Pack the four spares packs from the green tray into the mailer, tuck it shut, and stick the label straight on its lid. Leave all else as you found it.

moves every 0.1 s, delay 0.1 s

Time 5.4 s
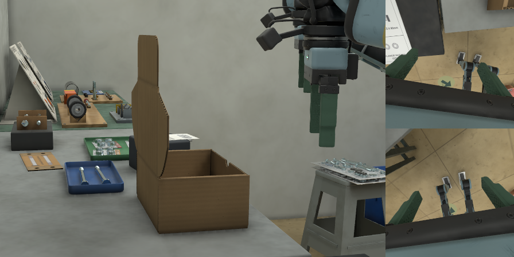C508 R562527572500600501509499600110e582489645 L548537472501600500509500600110e602505423

hold
B503498505
B510494516
B520490532
B529485547
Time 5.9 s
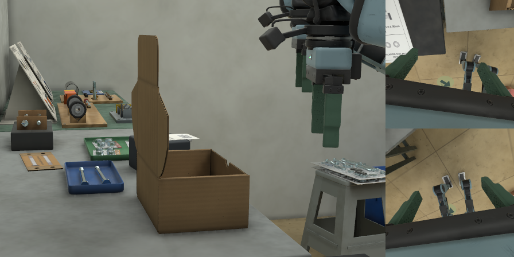C508 R559527571500600501506499600110e578489645 L549537469500600500506500600110e604505423

B537482558
B542479565
B544478569
B543479569
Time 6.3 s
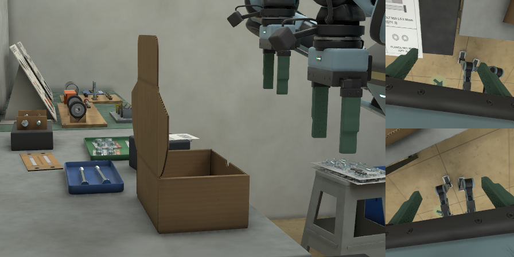C508 R541527560500600501488499599110e550489637 L550537458500600500488500599110e612505422

B540481564
B535483556
B527486544
B518491529
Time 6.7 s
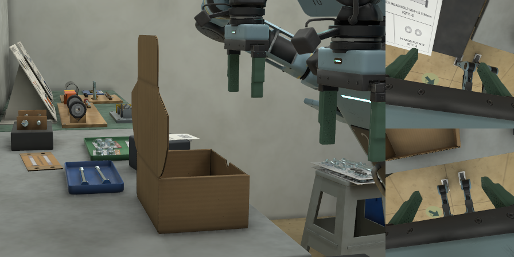C508 R526528545500600501469499595110e519489622 L553537447501600500469500595110e622505423

B508496513
hold
hold
hold
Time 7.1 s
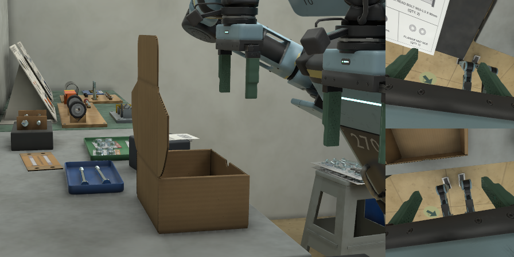C508 R524527542500600501466499594110e511489617 L555537445500600500466500594110e624505424

hold
hold
hold
hold
R492518512500505501480
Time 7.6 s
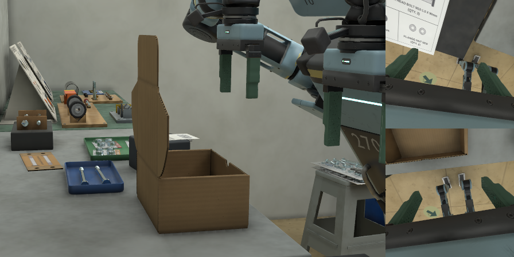C508 R524527542500600501466499594110e511489617 L555537445500600500466500594110e624505424

R484535524499511502460
R480540530498514502460
R480535531498514502470
R479525533499515502500e499513537
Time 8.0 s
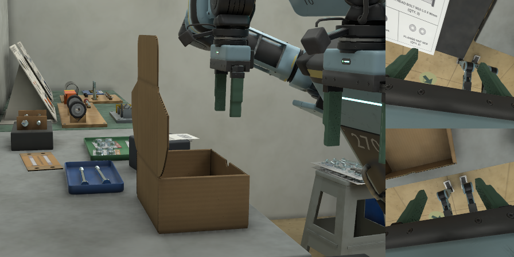C508 R519537549498600500476500597089e508495627 L555537445500600500466500594110e624505424

R477515536499516503500e504506539
R475506538499517503500e507504540
R474502539498518502500
R474500539498518502500
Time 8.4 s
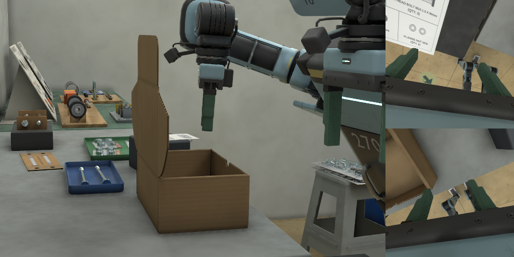C508 R510547564494600498499502600066e509500644 L555537445500600500466500594110e624505424

R474500540499518501500
R473500539499518501500
R472500538498518501500e514506530
R471500537498518500500e514505527
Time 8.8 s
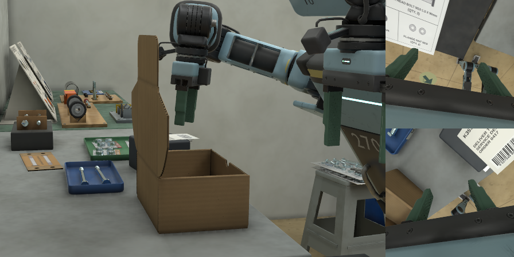C508 R497547584491600498530505595066e514504661 L555537445500600500466500594110e624505424

R470499536499518500500
R470500536499518500500
R470501536499518499500
R469500536499518498500
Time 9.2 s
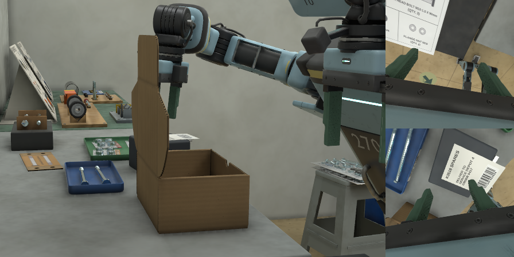C508 R485547598490599498552507585066e520507671 L555537445500600500466500594110e624505424

R469500535499518498500
R470500535499518499500e505501507
R470501536500518498500e504500505
R470502535500518498500e501500501
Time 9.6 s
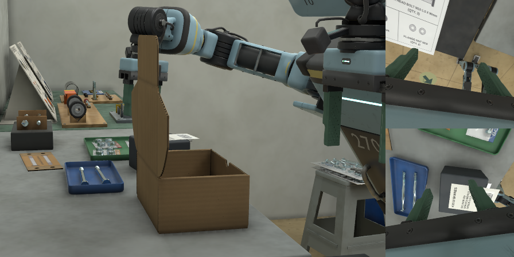C508 R470547616493600498576507565066e522509675 L555537445500600500466500594110e624505424

R470506535500518497500
R471513534500517497500
R472522533501517498500
R473529532501516498500
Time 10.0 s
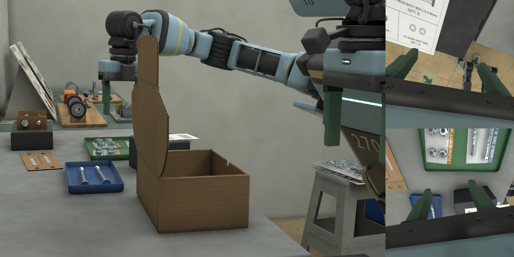C508 R457550631497600499591503542066e522511675 L555537445500600500466500594110e624506424

R476530529501514498500
R485520517501509499500
R495507505500503500500
hold
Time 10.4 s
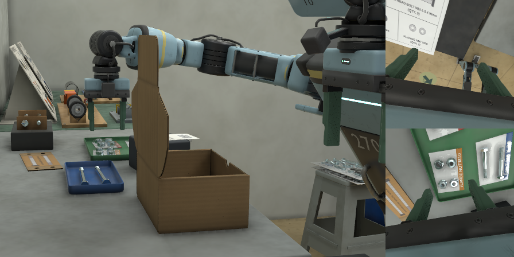C508 R448561643500600500597500523066e519514672 L555537445500600500466500594110e624505424

hold
R498513510500503500496
R497525521500506500495
R498528521500505500500
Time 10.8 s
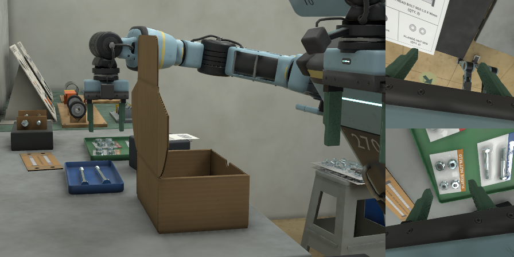C508 R447563644500600500598500520066e519515673 L555537445500600500466500594110e624505424

R499524513500503500500
R500517506500502500500
R500510502
R500506500
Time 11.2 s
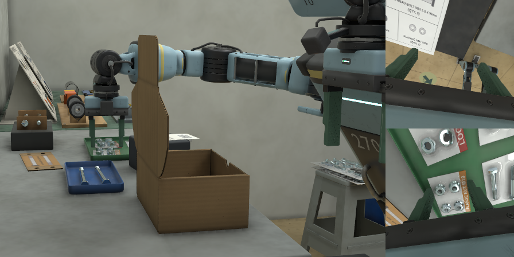C508 R447574651500600500599500515061e520519675 L555537445500600500466500594110e624505424

R500504500
hold
hold
R500500500500500500467
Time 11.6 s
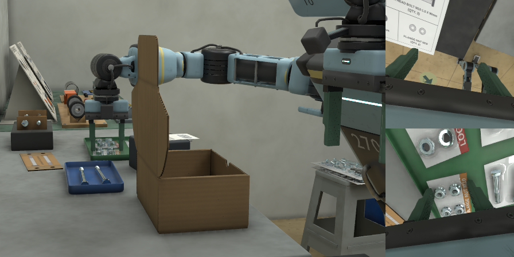C508 R447576651500600500599500515061e520520675 L555537445500600500466500594110e624505424

hold
hold
hold
hold
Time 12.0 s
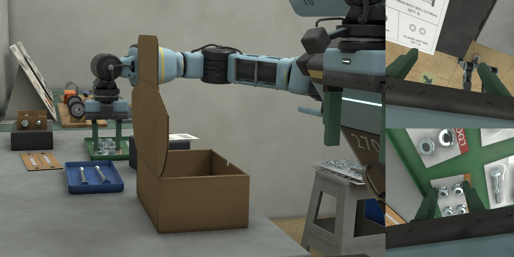C508 R447576651500600500599500515046e520520675 L555537445500600500466500594110e624505424

hold
R499478498e500488499
R500456495500499500500
R508450486500495501500
R517459478500491502500
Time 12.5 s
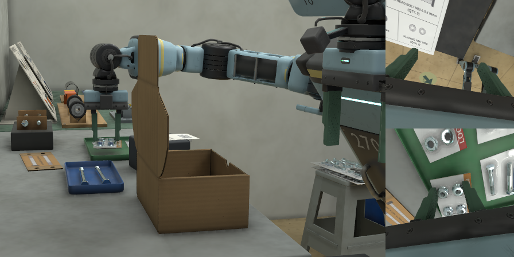C508 R447566650500600500599500515046e520516674 L555537445500600500466500594110e624505424

R524467470500488502500
R527474465500487502500
R529482461500486502500
R531487459499485502500
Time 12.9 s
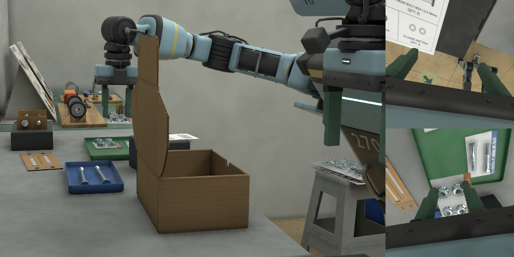C508 R456551638496600500595504531046e523512677 L555537445501600500466500594110e624505424

R532492459499484502500e502495501
R532496458500484502500e499494497
R532499457500484502500e496496494
R532500457500484502500e494495491
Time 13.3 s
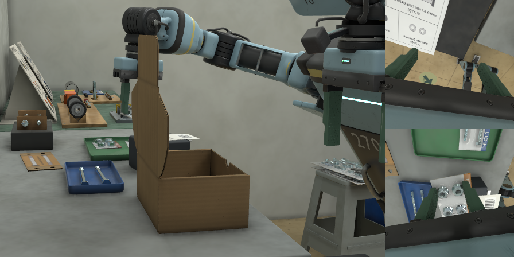C508 R470547620493600499585507553046e524510677 L555537445501600500466500594110e624505424

R532500458501484501500e492493488
R532500458501484501500e490493485
R532500458501484501500e488492480
R532500457501484500500e487491477
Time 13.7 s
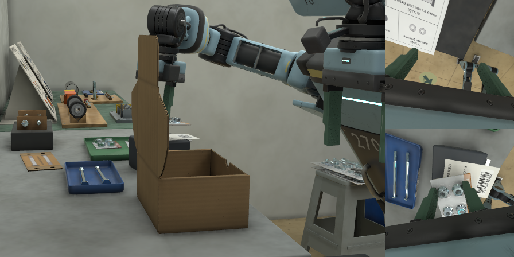C508 R484547601490599498569508572046e520507672 L555537445500600500466500594110e624505424

R530500456501484500500e485491471
R527500455501484500500e485490467
R522500452501484499500e484490459
R517500450501484499500e485491455
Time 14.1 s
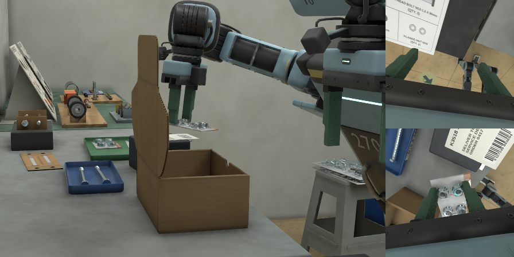C508 R497547582490599498550507587046e514503659 L555537445501600500466500594110e624505424

R510500448501484499500e487492451
R504500448501484499500
R500500448501484499500
R498500448501484499500
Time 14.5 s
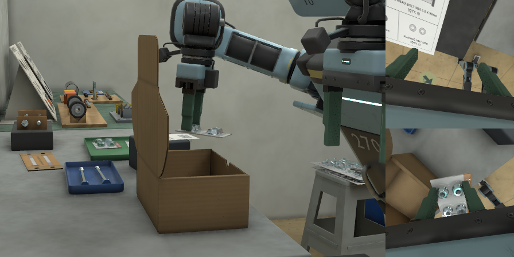C508 R502547563492600498530504595046e508499638 L555537445501600500466500594110e624505424

R497500448501485498500
R497501448501485498500
R497503448501484498500
R496504448501484498500
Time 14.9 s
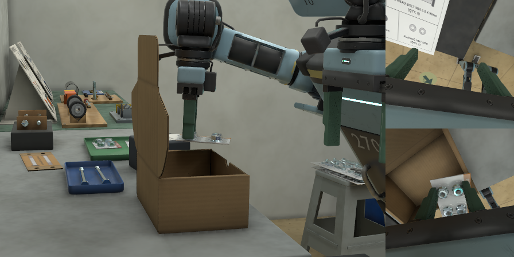C508 R501547539495600499507501600046e507501614 L555537445501600500466500594110e624505424

R496507448501484498500
R497508452500486498500
R498505471500491499500
R498501491
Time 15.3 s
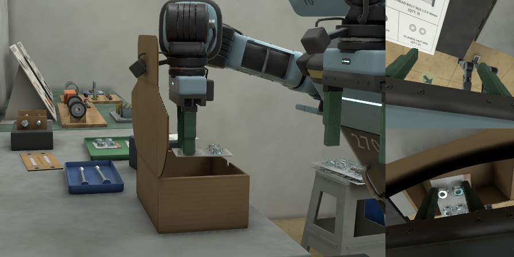C508 R500550514500600500480500598046e512505590 L555537445501600500466500594110e624505424

hold
hold
hold
hold
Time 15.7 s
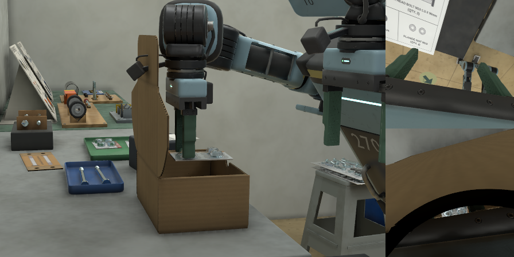C508 R499550512500600500477500597046e513505587 L555537445500600500466500594110e624505424

R500519497e499507500
R500538495e497516498
R500547496500499500500e496521499
R500543498
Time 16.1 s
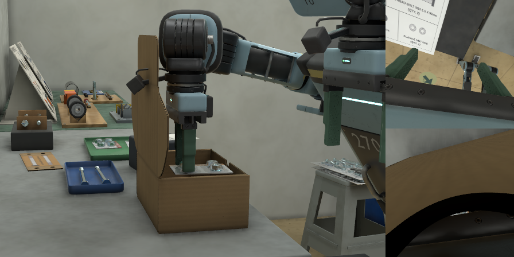C508 R499559511500600500477500597046e513509587 L555537445500600500466500594110e624505424

R500534500
R500523501
R500513501
R500507500
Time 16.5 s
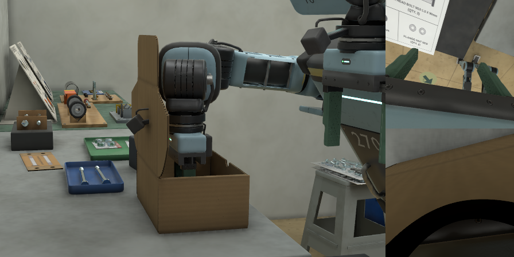C508 R499574510500600500477500597046e511516587 L555537445501600500466500594110e624505424

R500503500
R500502500500500500514
hold
hold
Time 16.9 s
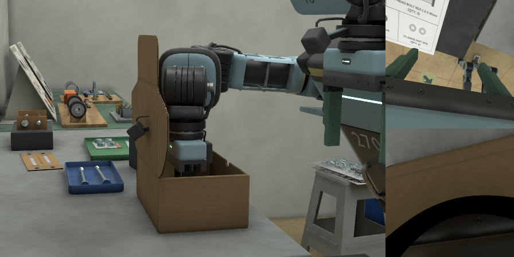C508 R499576510500600500476500597051e511517587 L555537445500600500466500594110e624505424

hold
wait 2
R500476500
R500452500
R500443502
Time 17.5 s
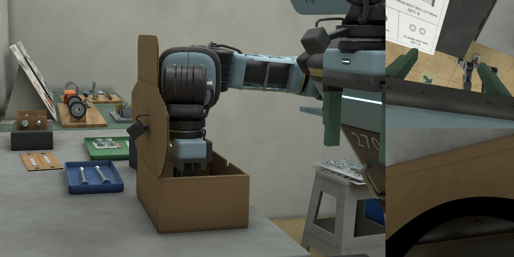C508 R499572510500600500477500597060e511515587 L555537445501600500466500594110e624505424

R500449509500501500505
R498464526500506501500
R497481544500512502500
R497493553499514502500
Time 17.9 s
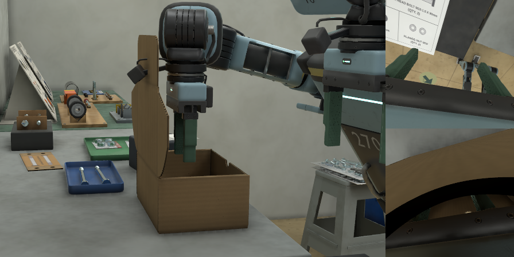C508 R499551515499600500480500598065e511504592 L555537445500600500466500594110e624505424

R497498556499515502500e488493559
R497501556499515502500e493493558
R497501556499514502500
R496500557499514502500
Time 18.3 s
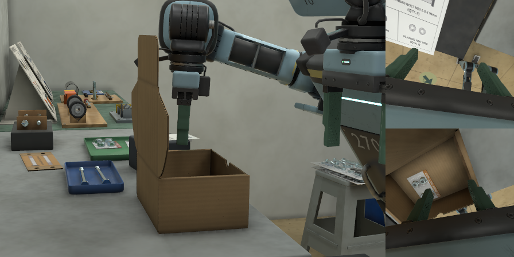C508 R498549539495600498502502600065e506501617 L555537445501600500466500594110e624505424

R495501557499514501500
R494501556499514501500
R491501555499515501500e511505552
R485501554499515500500e514505549
